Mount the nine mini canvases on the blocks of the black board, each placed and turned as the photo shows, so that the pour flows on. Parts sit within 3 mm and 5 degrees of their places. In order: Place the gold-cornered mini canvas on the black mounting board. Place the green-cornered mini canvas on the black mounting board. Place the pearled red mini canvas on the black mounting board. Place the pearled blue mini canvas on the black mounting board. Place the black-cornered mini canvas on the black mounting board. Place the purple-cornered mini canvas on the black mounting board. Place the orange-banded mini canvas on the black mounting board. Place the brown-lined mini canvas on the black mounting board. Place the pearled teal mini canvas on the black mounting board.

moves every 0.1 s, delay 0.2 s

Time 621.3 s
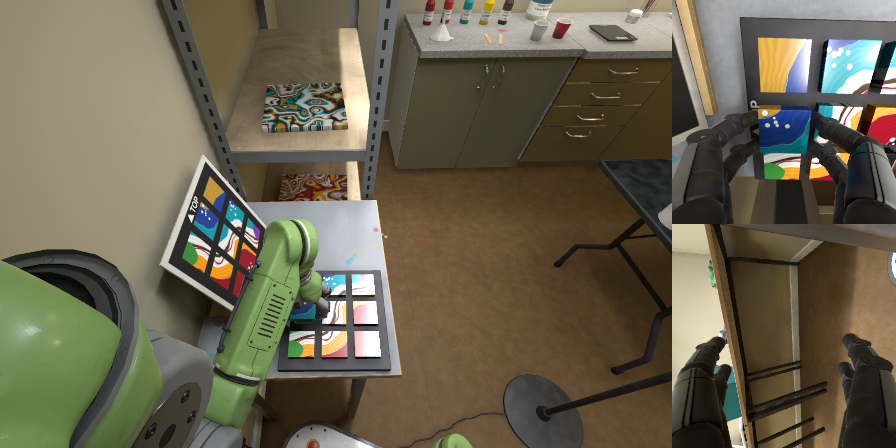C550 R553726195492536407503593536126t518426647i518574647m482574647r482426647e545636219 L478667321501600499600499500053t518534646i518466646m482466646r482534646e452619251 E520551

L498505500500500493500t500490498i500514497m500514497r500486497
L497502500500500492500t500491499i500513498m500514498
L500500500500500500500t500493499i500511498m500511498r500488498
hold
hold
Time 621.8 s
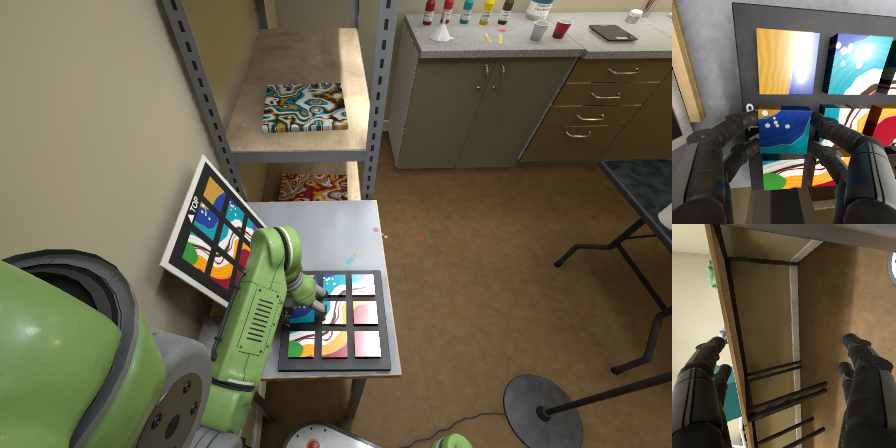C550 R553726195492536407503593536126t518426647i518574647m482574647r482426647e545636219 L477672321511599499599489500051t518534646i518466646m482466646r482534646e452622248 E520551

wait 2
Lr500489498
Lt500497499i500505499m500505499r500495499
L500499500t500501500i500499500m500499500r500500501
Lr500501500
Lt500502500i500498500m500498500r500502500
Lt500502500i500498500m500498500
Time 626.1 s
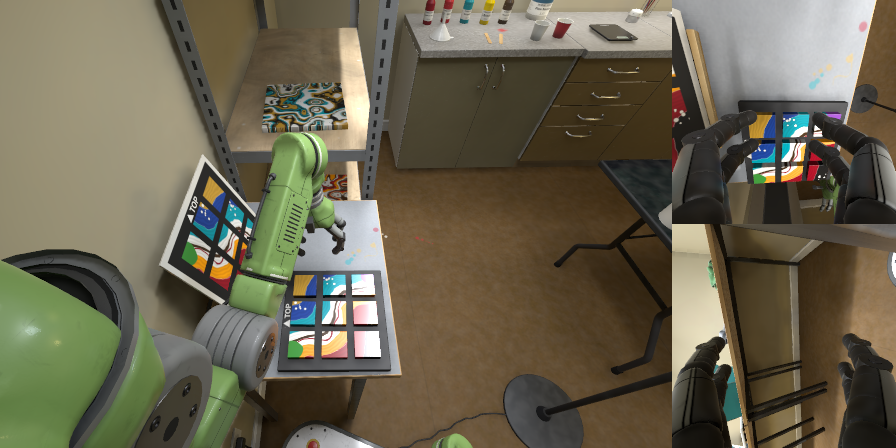C550 R553726195492536407503593536126t518426647i518574647m482574647r482426647e545636219 L487646351508600499600492500061t518538646i518462646m482462646r482538646e461610283 E520551

hold
hold
hold
hold
hold
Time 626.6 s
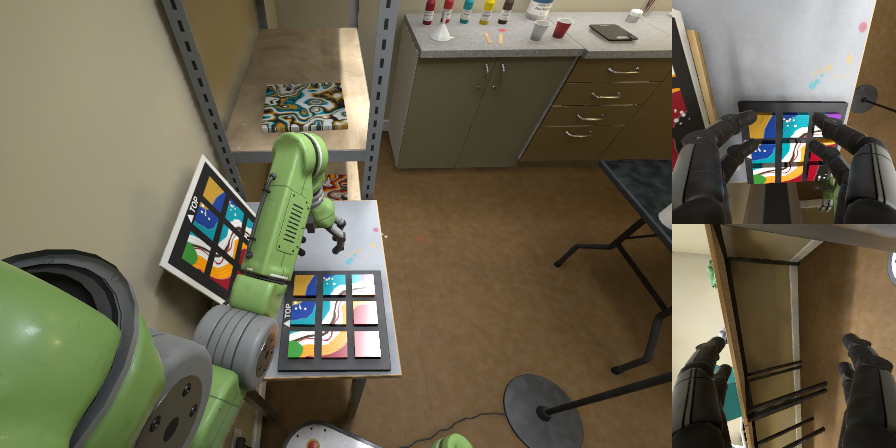C550 R553726195492536407503593536126t518426647i518574647m482574647r482426647e545636219 L487646351508600499600492500061t518538646i518462646m482462646r482538646e461610283 E520551

hold
hold
hold
hold
hold
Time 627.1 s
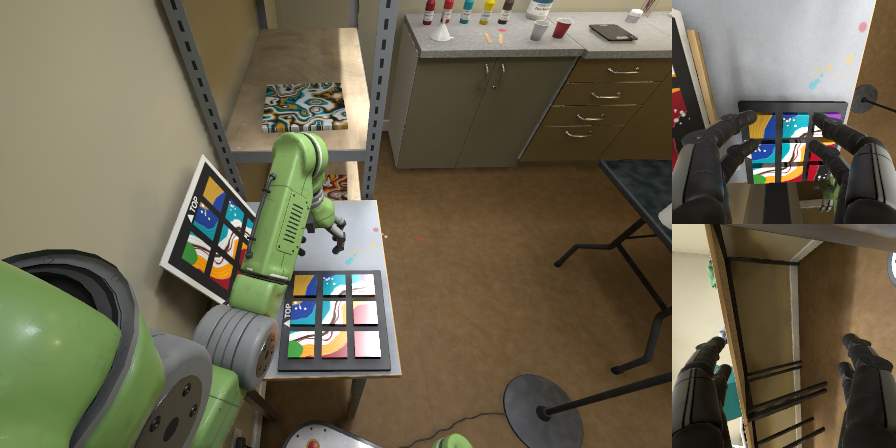C550 R553726195492536407503593536126t518426647i518574647m482574647r482426647e545636219 L487646351508600499600492500061t518538646i518462646m482462646r482538646e461610283 E520551

done
